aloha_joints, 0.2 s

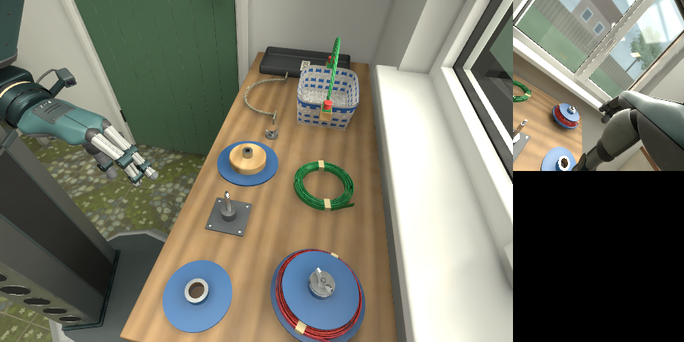R joints 33 93 137 -115 3, 309 -139 243, 41 -23 -88, 72 -51 47, 92, tips 15 -12 123, 19 105 124, 4 84 123. Torso joints 980. Camera 471 -427 552, 8 66 -75, 99 -10 1
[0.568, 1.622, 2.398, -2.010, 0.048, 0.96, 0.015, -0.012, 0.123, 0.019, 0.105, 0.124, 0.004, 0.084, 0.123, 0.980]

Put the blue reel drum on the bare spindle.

[0.568, 1.622, 2.398, -2.010, 0.048, 0.74, 0.015, -0.012, 0.123, 0.016, 0.106, 0.124, 0.006, 0.043, 0.079, 0.980]
